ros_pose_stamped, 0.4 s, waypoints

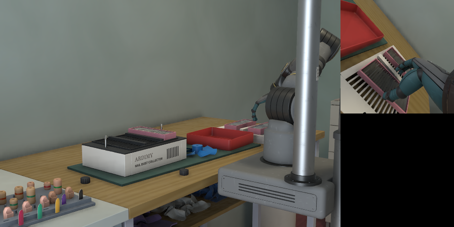R 353 -408 76, 0 0 -100, 100 1 0, 62, tips 13 2 105, 18 77 105, 4 77 106. Base. Camera -517 1225 385, 63 -76 -15, -77 -63 -1
pose: {position: {x: 0.3528, y: -0.4079, z: 0.0760}, orientation: {x: 0.703, y: 0.711, z: 0.000, w: 0.001}}
gripper: {position: 0.0624}
thumb: {thumb_x: 0.0133, thumb_y: 0.0018, thumb_z: 0.1046}
index: {index_x: 0.0181, index_y: 0.0767, index_z: 0.1054}
middle: {middle_x: 0.0038, middle_y: 0.0769, middle_z: 0.1056}
base: {forward: 0.0000, left: 0.0000, turn_left: 0.000}

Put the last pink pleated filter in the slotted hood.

pose: {position: {x: 0.3867, y: -0.2474, z: 0.1208}, orientation: {x: 0.523, y: 0.852, z: 0.000, w: -0.003}}
gripper: {position: 0.0632}
thumb: {thumb_x: 0.0123, thumb_y: 0.0018, thumb_z: 0.1046}
index: {index_x: 0.0180, index_y: 0.0769, index_z: 0.1053}
middle: {middle_x: 0.0038, middle_y: 0.0773, middle_z: 0.1056}
